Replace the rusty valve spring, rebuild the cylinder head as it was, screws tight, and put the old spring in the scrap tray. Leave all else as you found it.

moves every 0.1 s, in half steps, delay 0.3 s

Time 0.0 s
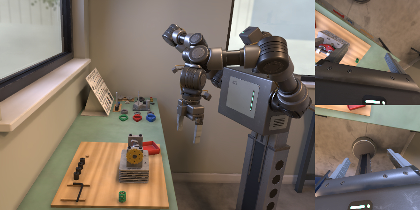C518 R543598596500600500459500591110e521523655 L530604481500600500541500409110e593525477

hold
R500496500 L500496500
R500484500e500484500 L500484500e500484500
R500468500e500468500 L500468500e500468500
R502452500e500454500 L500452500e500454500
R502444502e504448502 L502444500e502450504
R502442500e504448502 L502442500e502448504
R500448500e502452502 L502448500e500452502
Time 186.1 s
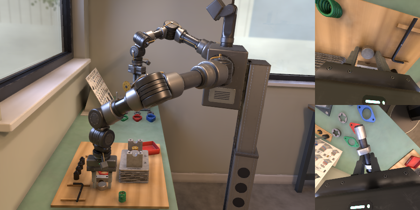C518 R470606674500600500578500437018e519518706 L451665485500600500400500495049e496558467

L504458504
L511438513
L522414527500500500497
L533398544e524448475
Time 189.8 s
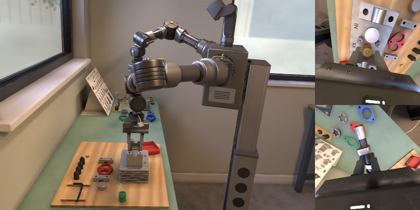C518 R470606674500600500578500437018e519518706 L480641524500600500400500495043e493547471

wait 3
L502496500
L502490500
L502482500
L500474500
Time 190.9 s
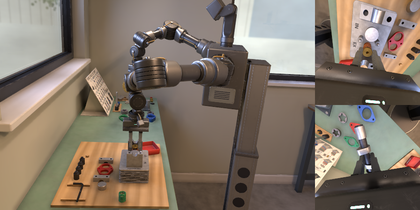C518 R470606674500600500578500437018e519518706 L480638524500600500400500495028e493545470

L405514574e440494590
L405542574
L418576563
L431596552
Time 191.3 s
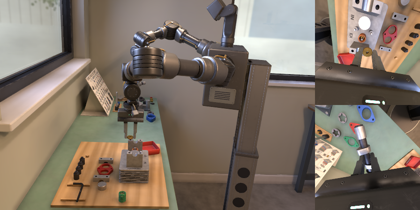C518 R470606673500600500578500437018e519518706 L471630531500600500400500495028e488537478

L441606544
L447604539
L464592528
L481576513
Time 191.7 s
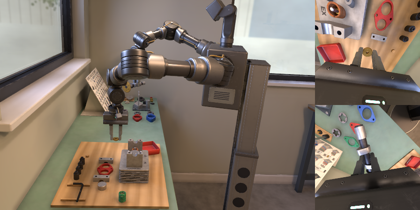C518 R470606674500600500578500437018e519518706 L454642544501600500400501495028e478544495

L496552504
L502532498
L502518498
L502510498
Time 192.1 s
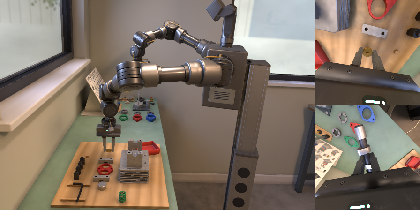C518 R470606674500600500578500437018e519518706 L446660550501600500400501495028e474557506

hold
L502502500
hold
hold
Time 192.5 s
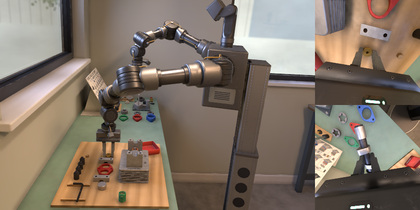C518 R470606673500600500578500437018e519518706 L446665549500600500400500495028e474560507

hold
L502498498500500500515
hold
hold
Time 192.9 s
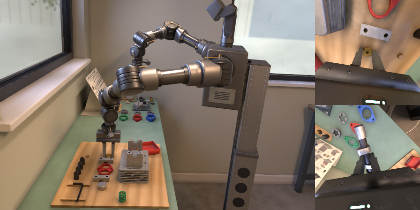C518 R470606674500600500578500437018e519518706 L446665550500600500400500495028e474561507

hold
hold
L500500500
L500494500
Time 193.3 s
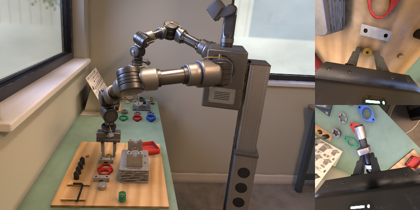C518 R470606674500600500578500437018e519518706 L446665549500600500400500495043e474560507

L502484500
L506464496
L513442491
L523420481
L538402470
L551392461e526430436
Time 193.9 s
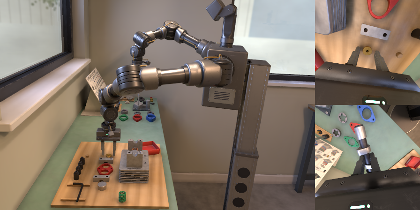C518 R470606674500600500578500437018e519518706 L447663549500600500400500495043e474559506

L557388456e532424432
L567406450
L582434437
L595466428
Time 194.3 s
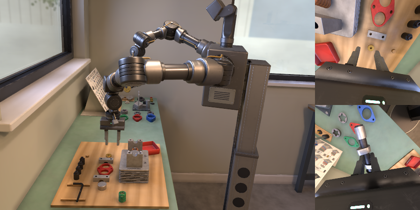C518 R470606674500600500578500437018e519518706 L453645545500600500400500495043e477548496

L599488422
L584512435
L559532456
L529538480e511516485
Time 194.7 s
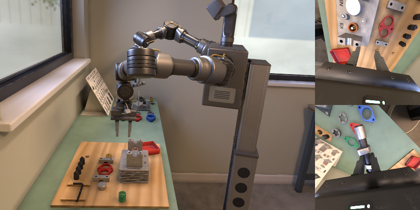C518 R470606674500600500578500437018e519518706 L467631534499600500400499495043e486539480

L510530495e500512500
L502518500
hold
hold
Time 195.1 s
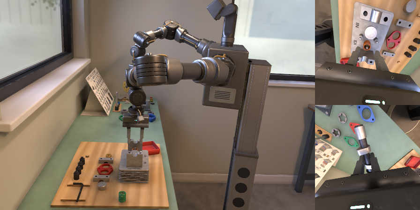C518 R470606673500600500578500437018e519518706 L480635524500600500400500495043e493543470

hold
hold
hold
hold
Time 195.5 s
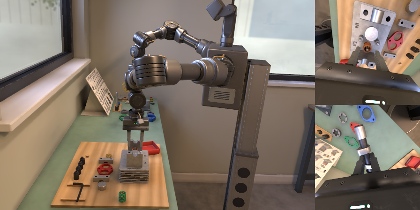C518 R470606674500600500578500437018e519518706 L480638524500600500400500495043e493544471

hold
hold
L502508500
L502520500
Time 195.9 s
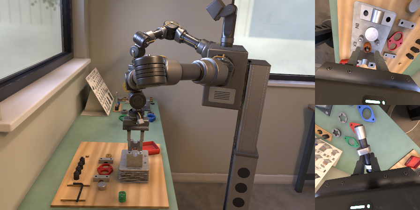C518 R470606674500600500578500437018e519518706 L480638524500600500400500495043e493544471

L500530500
L500532500
L500530500
L502524500
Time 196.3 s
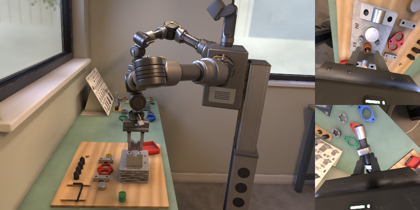C518 R470606674500600500578500437018e519518706 L480640524500600500400500495043e493545471

L502516500
hold
hold
L502500498
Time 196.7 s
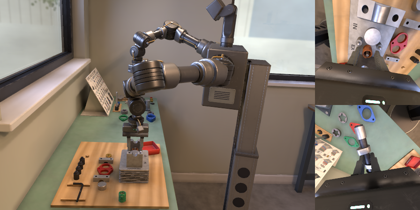C518 R470606674500600500578500437018e519518706 L480646524500600500400500495043e492548472

L502500498500500500473
hold
hold
hold
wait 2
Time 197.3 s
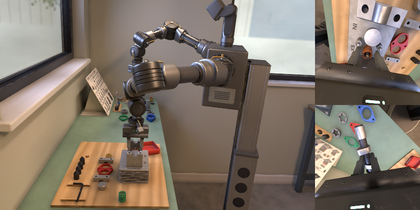C518 R470606674500600500578500437018e519518706 L480646524500600500400500495043e492549472

hold
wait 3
L502492500
L502482500
L502470500
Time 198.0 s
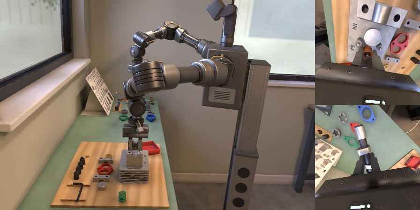C518 R470606674500600500578500437018e519518706 L480646524500600500400500495027e492549472

L502462500
L502452500
L500446496e511462489
L499440478
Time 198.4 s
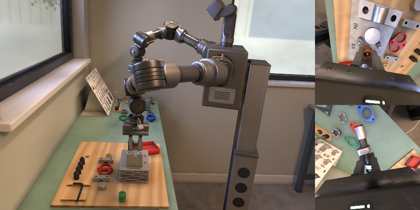C518 R470606674500600500578500437018e519518706 L480643524500600500400500495027e492548471

L499440454
L497452416
L493470385
L493496367
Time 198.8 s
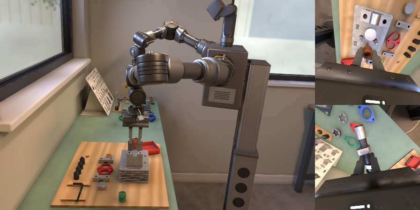C518 R470606674500600500578500437018e519518706 L479632522500600500400500495027e495541469

L494524371500500502500
L495564393
L495598420
L496618438
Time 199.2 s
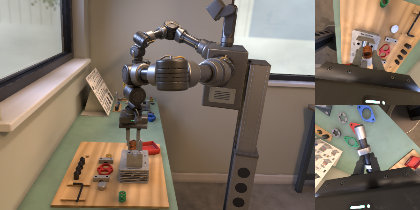C518 R470606673500600500578500437018e519518706 L478628501500600501400500495027e510542455

L495618448
L497602460
L500580474
L501554488
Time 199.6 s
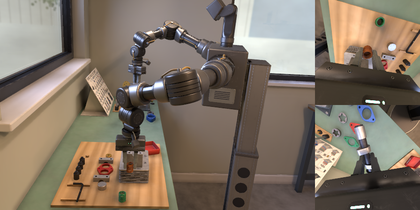C518 R470606674500600500578500437018e519518706 L477646485500600500400500495027e519550449

L502532498
L500518502
L502510500
L500506500
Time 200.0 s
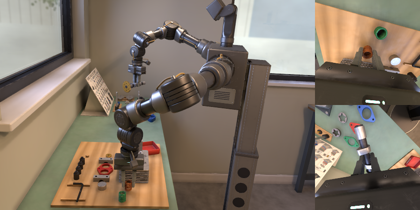C518 R470606673500600500578500437018e519518706 L477660480500600500400500495027e517555450

hold
hold
hold
L502500500500500500515
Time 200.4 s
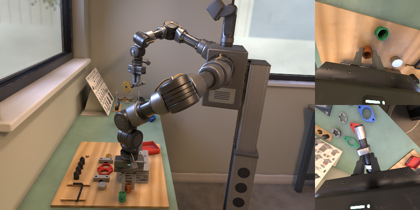C518 R470606674500600500578500437018e519518706 L477662481500600500400500495027e516556451

hold
hold
hold
L500498498
L500490498
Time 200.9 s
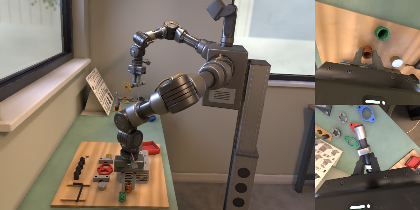C518 R470606674500600500578500437018e519518706 L477662481500600500400500495035e516556451

L500480500
L502470500
L502462498
L497460484
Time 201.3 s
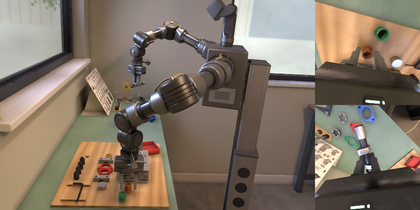C518 R470606674500600500578500437018e519518706 L477662480500600500400500495042e516556451

L490462467
L486472445
L482484435
L484500441
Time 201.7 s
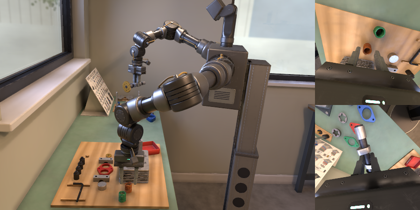C518 R470606674500600500578500437018e519518706 L477655480499600500400499495042e519554449

L489514459
L495520482
L498518494
hold
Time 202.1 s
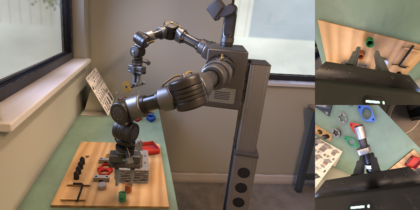C518 R470606674500600500578500437018e519518706 L473652469500600500400500495042e523553447

hold
hold
hold
hold
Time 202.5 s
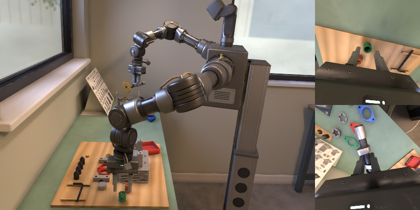C518 R470606674500600500578500437018e519518706 L473655466500600500400500495042e522554448

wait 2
L502508500
L500516498
L500526498
L500528498
L502526500
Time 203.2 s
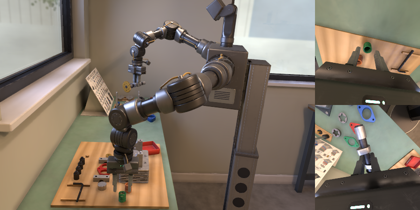C518 R470606674500600500578500437018e519518706 L473656466499600500400500495042e522554448

L502520500
L502512500
hold
hold
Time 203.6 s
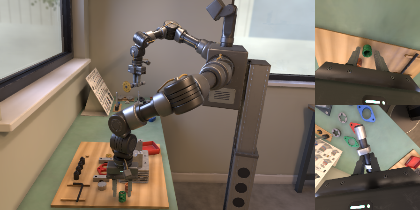C518 R470606674500600500578500437018e519518706 L472661466500600500400500495042e520556449

hold
L500500500500500500473
hold
hold
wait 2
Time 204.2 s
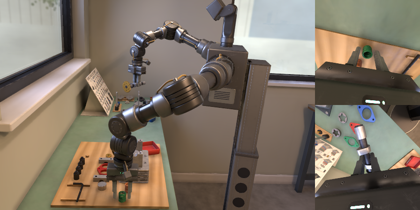C518 R470606674500600500578500437018e519518706 L472662466500600500400500495042e519556449

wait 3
L502490500
L502476500
L503454512
L506434526
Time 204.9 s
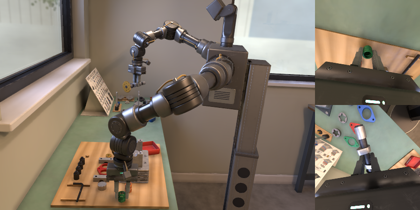C518 R470606674500600500578500437018e519518706 L472662466500600500400500495027e519556449

L509416553
L511408571
L512404587
Re502500502 L512406593e473468514
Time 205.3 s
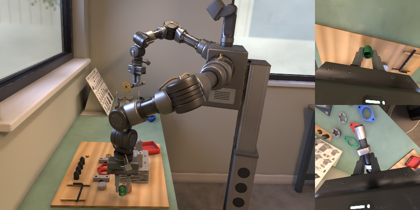C518 R470606673500600500578500437018e519518706 L473655469499600500400499495027e522554448

L512414601e461460521
L513426607e446446535
L516452617e431446550
L518480625e418454563
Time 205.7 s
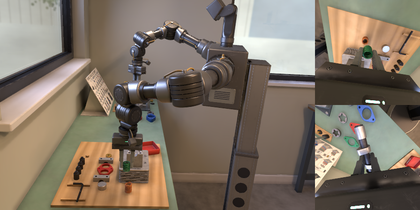C518 R470606674500600500578500437018e519518706 L475637484499600500400499495027e521550448

L520508626e411474576
L516520619e413488581
L512534589e431504568
L508542557e453514549
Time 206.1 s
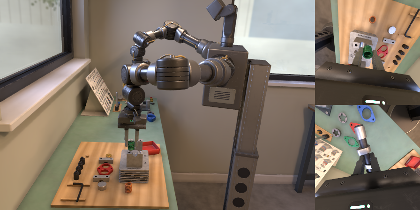C518 R470606674500600500578500437018e519518706 L477627505499600499400499495027e508540457

L506550524
L503550508
L502546500
L502538500e496532502
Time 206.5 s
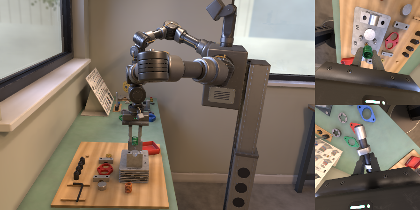C518 R470606674500600500578500437018e519518706 L479633524500600499400500495027e494540470

L502526500
L502518500
hold
hold
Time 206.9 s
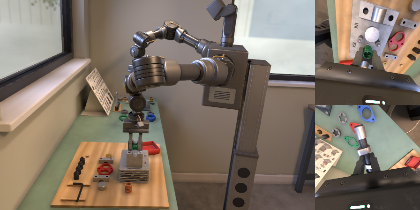C518 R470606673500600500578500437018e519518706 L480642525500600500400500495027e492545472

hold
hold
hold
hold
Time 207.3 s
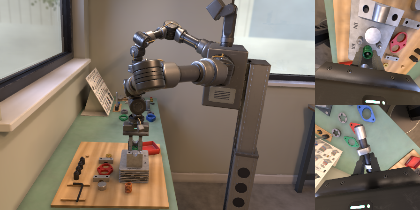C518 R470606674500600500578500437018e519518706 L480644525500600500400500495027e492548472

hold
hold
L500500498
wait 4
L502500498
L504502498
L502508498
L502510498
L502512500
L502508500
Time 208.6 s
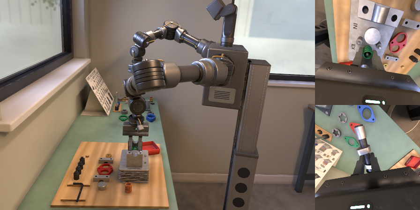C518 R470606674500600500578500437018e519518706 L480644524500600500400500495027e492548472

hold
hold
hold
hold
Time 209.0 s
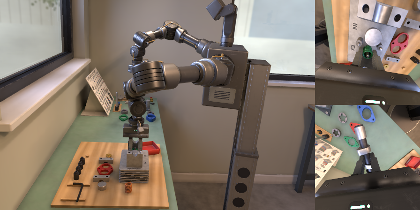C518 R470606674500600500578500437018e519518706 L480647524500600500400500495027e492549472

L500502498500500500515
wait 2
L502498500
L502492500
L502482500
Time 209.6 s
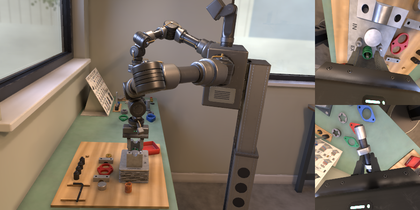C518 R470606674500600500578500437018e519518706 L480647524500600500400500495042e492549472

L502470500
L502456500
L498444502
L490434507
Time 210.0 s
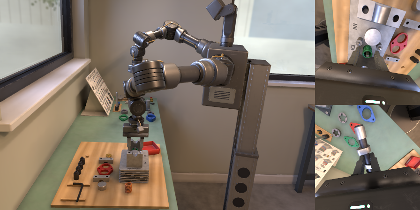C518 R470606674500600500578500437018e519518706 L480645524500600500400500495042e492549472

L466442526
L435462552e460468558
L411490570e445482581
L401516576e440502594
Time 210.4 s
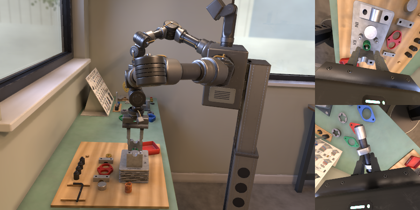C518 R470606674500600500578500437018e519518706 L478634525500600500400500495042e493543471

L409544570e446520587
L424576559
L441600544
L449606539
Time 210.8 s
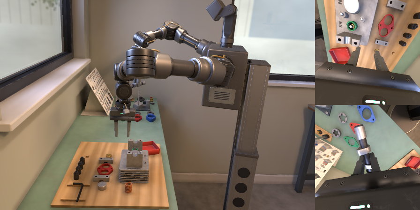C518 R470606674500600500578500437018e519518706 L461633538500600500400500495042e484540484

L458598529
L471582522
L483560511
L496536504
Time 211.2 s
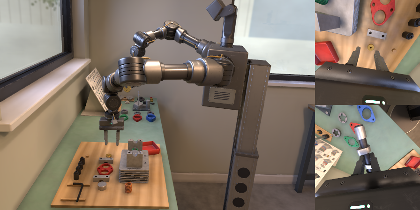C518 R470606673500600500578500437018e519518706 L450651547501600500400501495042e476550500

L502518498
hold
hold
hold
